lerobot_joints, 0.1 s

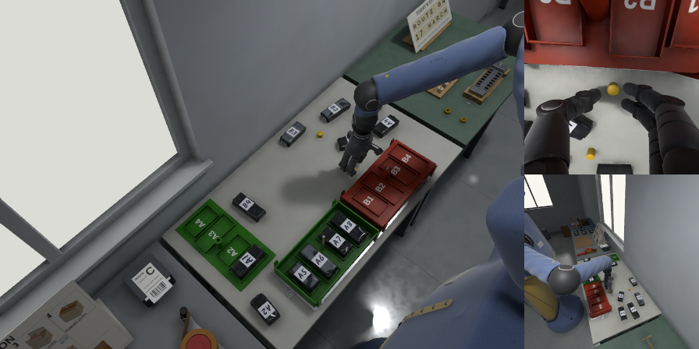R joints 98 52 -122 112 -65 -5 51, 665 -351 51, 0 0 -100, -11 99 0, 34, tips 0 -29 177, 15 27 178, -15 28 178. Torso joints 759. Base. Camera 153 425 1402, 44 -31 -84, -64 -76 -6
{"j1.pos": 98.3, "j2.pos": 52.1, "j3.pos": -122.0, "j4.pos": 111.6, "j5.pos": -64.7, "j6.pos": -4.6, "j7.pos": 50.6, "grip.pos": 22, "thumb_x.pos": 0.0, "thumb_y.pos": -29.0, "thumb_z.pos": 176.5, "index_x.pos": 15.2, "index_y.pos": 27.4, "index_z.pos": 177.8, "middle_x.pos": -15.2, "middle_y.pos": 27.8, "middle_z.pos": 178.4, "t1.pos": 759.5, "forward.pos": 0.0, "left.pos": 0.0, "turn_left.pos": 0.0}

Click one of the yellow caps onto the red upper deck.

{"j1.pos": 96.9, "j2.pos": 52.2, "j3.pos": -122.0, "j4.pos": 111.2, "j5.pos": -63.5, "j6.pos": -5.9, "j7.pos": 50.2, "grip.pos": 23, "thumb_x.pos": 0.0, "thumb_y.pos": -29.1, "thumb_z.pos": 176.5, "index_x.pos": 15.2, "index_y.pos": 27.5, "index_z.pos": 177.7, "middle_x.pos": -15.2, "middle_y.pos": 27.7, "middle_z.pos": 178.5, "t1.pos": 759.5, "forward.pos": 0.0, "left.pos": 0.0, "turn_left.pos": 0.0}
